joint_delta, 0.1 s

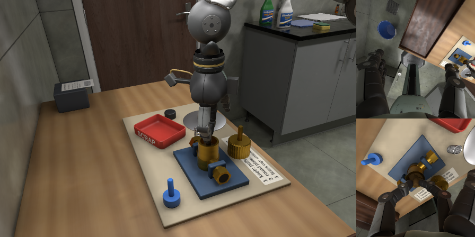R joints -24 129 10 119 -57 22 -70, 425 -417 115, 0 1 -100, -89 -46 0, 10, tips 0 -14 145, 23 102 129, 0 14 147, -23 102 129. L joints 147 -13 -142 61 -67 78 -118, 557 -11 392, 0 0 -100, 0 -100 0, 126, tips 0 76 145, 23 -74 147, 0 -74 147, -23 -74 147. Torso joints 697. Camera 794 -105 428, -58 -65 -50, -72 69 -5

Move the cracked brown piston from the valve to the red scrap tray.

R503501500500498503500490t500503500i500499500m500496499r500499500
